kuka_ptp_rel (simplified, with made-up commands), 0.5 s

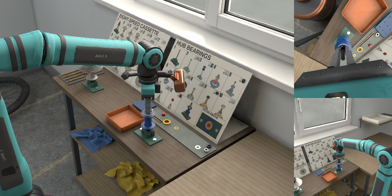R joints 4 -8 115 0 73 31, 562 -35 136, 0 0 -100, 57 82 0, 17. Camera -57 -912 873, 48 69 -54, 82 -58 0

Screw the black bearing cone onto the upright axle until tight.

PTP_REL {A1 0.19, A2 -0.18, A3 0.17, A4 0.37, A5 -0.14, A6 51.16}
GRIP(0.3)
